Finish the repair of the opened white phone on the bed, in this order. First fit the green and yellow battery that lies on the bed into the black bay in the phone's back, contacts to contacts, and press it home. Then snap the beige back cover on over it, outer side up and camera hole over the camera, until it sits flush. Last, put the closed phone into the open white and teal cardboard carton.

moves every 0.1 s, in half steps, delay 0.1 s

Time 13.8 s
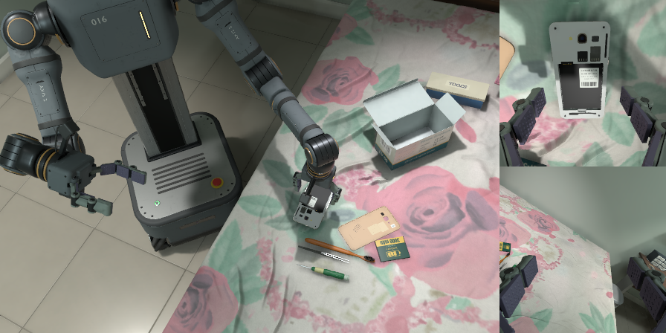C555 R427679362592513464474450417106e357733432 L515790424495599509410492544092e483740492

L498536502
L498526502
L500518502500500500500
hold
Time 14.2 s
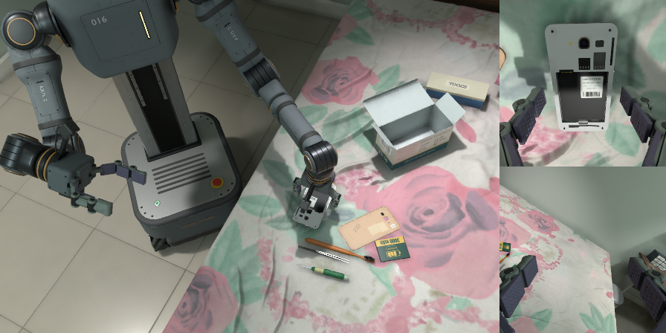C555 R427679362592513464474450417106e357733432 L515797424496599509410492543092e482741492

hold
hold
L498498500500500500476
hold
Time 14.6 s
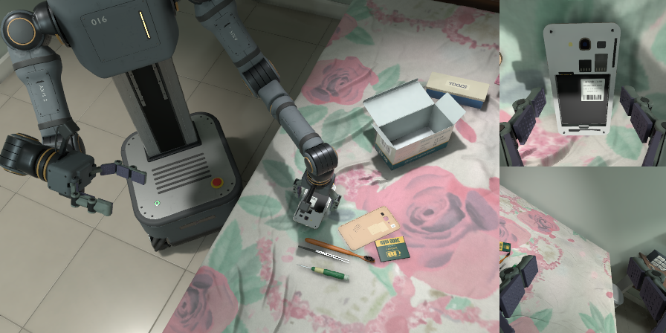C555 R427679362592513464474450417106e357733432 L515798424495599509410492543092e482741492

hold
hold
hold
hold
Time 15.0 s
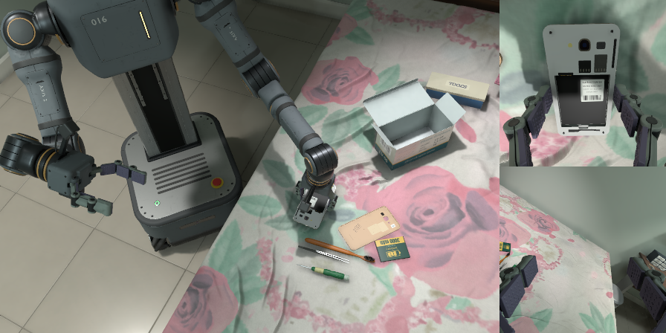C555 R427679362592513464474450417106e357733432 L515798423495599509410492543075e482741491

hold
L500498502500500500490
hold
hold
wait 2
